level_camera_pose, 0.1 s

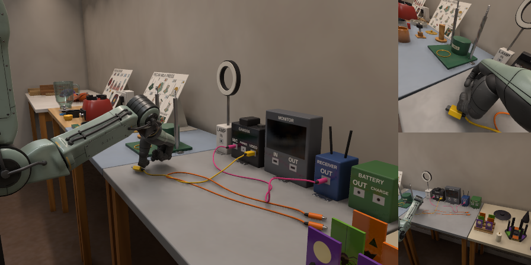R -162 334 1026, -25 94 24, 49 -9 87, 8, tips 22 37 129, 24 76 130, 8 52 90, -13 48 80. Base. Camera 346, 0 22 98, 100 2 0
R460583507475594524549491587008t500500500i500500500m500500500r500500500 B500500500

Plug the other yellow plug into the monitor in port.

R457583503481592534548479585008t500499500i500499500m499500500r500499499
